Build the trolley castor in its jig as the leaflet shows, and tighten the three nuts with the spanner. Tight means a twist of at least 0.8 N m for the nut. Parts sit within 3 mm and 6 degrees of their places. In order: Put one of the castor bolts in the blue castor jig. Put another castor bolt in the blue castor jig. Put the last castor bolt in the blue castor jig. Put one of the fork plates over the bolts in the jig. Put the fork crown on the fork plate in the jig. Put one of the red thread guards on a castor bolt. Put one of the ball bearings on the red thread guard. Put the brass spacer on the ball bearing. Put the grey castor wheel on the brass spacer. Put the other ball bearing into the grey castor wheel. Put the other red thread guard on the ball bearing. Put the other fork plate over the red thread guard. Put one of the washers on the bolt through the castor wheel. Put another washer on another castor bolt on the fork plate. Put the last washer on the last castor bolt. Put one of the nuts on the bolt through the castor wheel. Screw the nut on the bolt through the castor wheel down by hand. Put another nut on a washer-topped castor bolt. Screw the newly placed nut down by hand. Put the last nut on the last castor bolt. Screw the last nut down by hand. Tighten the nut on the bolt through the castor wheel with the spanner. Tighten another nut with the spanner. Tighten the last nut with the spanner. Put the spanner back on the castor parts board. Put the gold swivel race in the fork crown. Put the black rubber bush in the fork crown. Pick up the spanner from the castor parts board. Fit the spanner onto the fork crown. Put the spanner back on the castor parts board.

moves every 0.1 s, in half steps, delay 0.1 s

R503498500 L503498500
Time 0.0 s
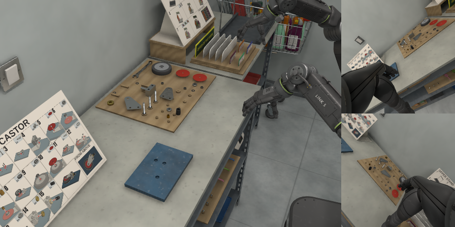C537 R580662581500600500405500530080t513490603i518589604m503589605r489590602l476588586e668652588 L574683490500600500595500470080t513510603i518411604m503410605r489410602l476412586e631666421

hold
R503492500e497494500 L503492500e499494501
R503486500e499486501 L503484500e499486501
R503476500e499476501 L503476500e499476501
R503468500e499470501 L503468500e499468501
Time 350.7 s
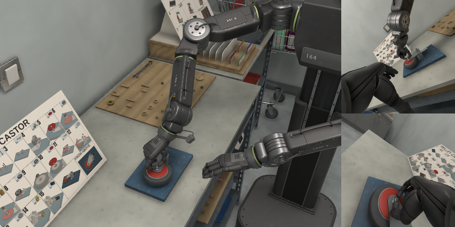C537 R487719463500600500417500444004t515527591i516549592m505537556r491536550l482534545e522636539 L537705441471596503595529490080t513510603i518411604m503410605r489410602l476412586e642646443

hold
hold
Rt500503499i500497498
Rt500501500i500499500
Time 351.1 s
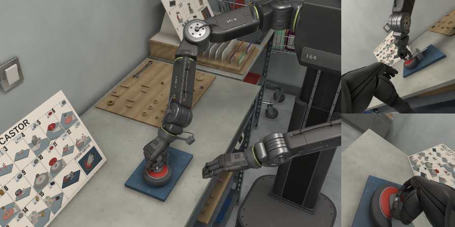C537 R487721463500600500417500444004t515527591i516549592m505537556r491536550l482534545e522637539 L537705441471596503595529490080t513510603i518411604m503410605r489410602l476412586e642646443

Rt500499500i500501500
Rt500498500i500502500
Rt500497500i500503500
Rt499495501i499507500m500499503r500500502l500500501
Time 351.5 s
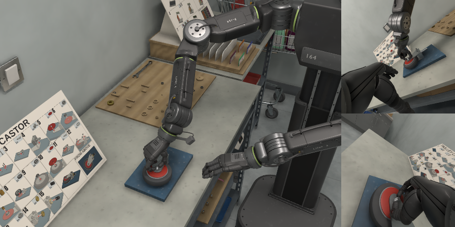C537 R487721463500600500417500444006t515525591i515551592m505537556r491536550l482534545e522637539 L537705441471596503595529490080t513510603i518411604m503410605r489410602l476412586e642646443

Rt499497500m500499504l500500503
Rm500500505
Rt500500499r500500502l500500502
Rm500500502
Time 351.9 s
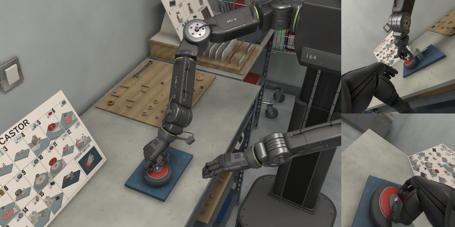C537 R487721463500600500417500444012t514522591i515557592m505537561r491536552l482534548e522637539 L537705441471596503595529490080t513510603i518411604m503410605r489410602l476412586e642646443

Rm500500501r500500502l500500501
Rl500500501
hold
Rr500499501
R503494500
R503480500
R504462504t500498500i500501499r500499501
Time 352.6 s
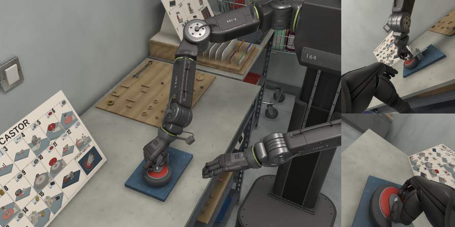C537 R487720463500600500417500444012t514522590i515557592m505537562r492535555l482534549e522637539 L537705441471596503595529490080t513510603i518411604m503410605r489410602l476412586e642646443

R510454526500502500500e490468531
R518456554500506500500t500499500
R530470591500512500500
R539486623500514500500
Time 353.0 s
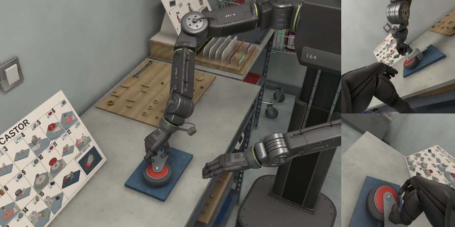C537 R488713468500600500416500446014t514521590i515558591m505537562r492534555l482534549e520632544 L537705441471596503595529489080t513510603i518411604m503410605r489410602l476412586e642645443

R544500643501516499500
R544506650500516497500
R544508650501516499500
R545506647501516499500
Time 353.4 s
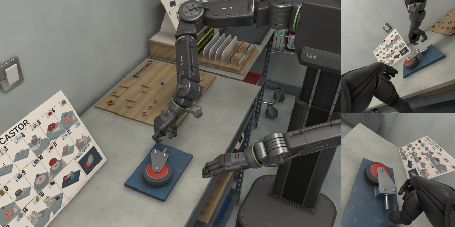C537 R495713493500600500411500454014t514521590i515558591m505537562r492534555l482534549e519630566 L537705441471596503595529489080t513510603i518411604m503410605r489410602l476412586e642646443

R543506646501516499500
R545508644501518499500
R546510649500518500500
R549510652500516500500e563476607
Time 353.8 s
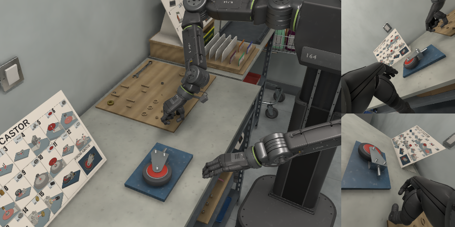C537 R502714518500600500407500464014t514521590i515558591m505537562r492534555l482534549e525628587 L537705441471596503595529490080t513510603i518411604m503410605r489410602l476412586e642646443

R549508652500516500500e571474608
R550508650501516499500e579474601
R549510649501516499500e583472594
R547510647501516499500
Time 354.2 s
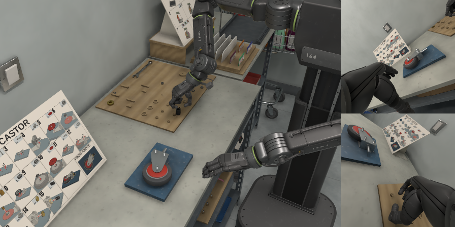C537 R510716545500600500404499473014t514521590i515558591m505537562r492534555l482534549e537624607 L537705441471596503595529489080t513510603i518411604m503410605r489410602l476412586e642646443

R546510646500516500500
R545508647500518500500
R545508647501518499500
R544510643501516499500
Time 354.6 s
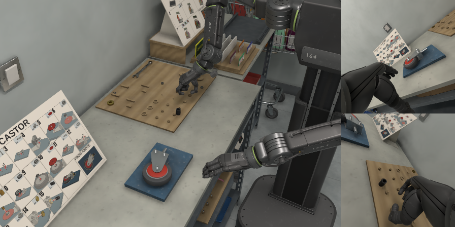C537 R517718571500600500401499483014t514521590i515558591m505537562r492534555l482534549e553618621 L537705441471596503595529490080t513510603i518411604m503410605r489410602l476412586e642646443

R537516630500514500500
R531522611500512500500
R522532576
R516536545501506499500
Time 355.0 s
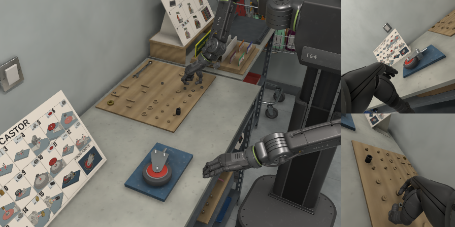C537 R523721593500600500400500491014t514521590i515558591m505537562r492534555l482534549e570615629 L537705441471596503595529490080t513510603i518411604m503410605r489410602l476412586e642646443

R509526519
hold
hold
hold
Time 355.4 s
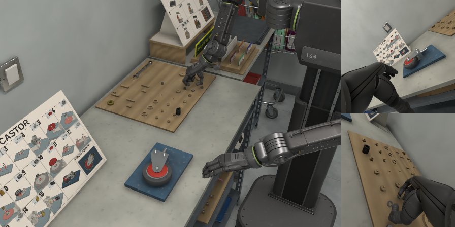C537 R524725597500600500400500493014t514521590i515558591m505537562r492534555l482534549e573619631 L537705441471596503595529490080t513510603i518411604m503410605r489410602l476412586e642646443

hold
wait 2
R501510501
R500518503501500501500e512530505
R500526503e576576516
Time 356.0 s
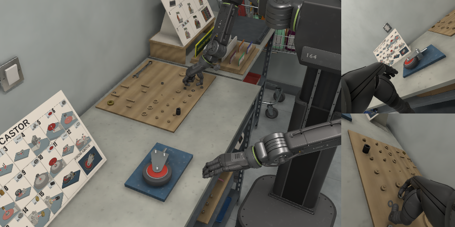C537 R524726597500600500400500493014t514521590i515558591m505537562r492534555l482534549e573619631 L537705441471596503595529490080t513510603i518411604m503410605r489410602l476412586e642646443

R501528499499500501500e595594514
R506526498e580582506
R504520499e547556499
Re521530497
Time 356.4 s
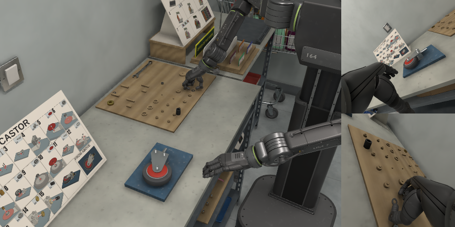C537 R524731597500600500400500493014t514521590i515558591m505537562r492534555l482534549e586632633 L537705441471596503595529490080t513510603i518411604m503410605r489410602l476412586e642646443

R500506500
hold
hold
hold
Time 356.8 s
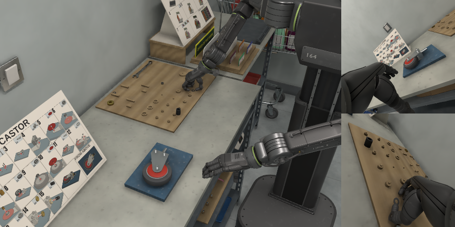C537 R524733597500600500400500493014t514521590i515558591m505537562r492534555l482534549e589636633 L537705441471596503595529490080t513510603i518411604m503410605r489410602l476412586e642646443

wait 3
R501498501
hold
R501498501
hold
hold
Rt500504500i500496500l501499501
Rt500505500
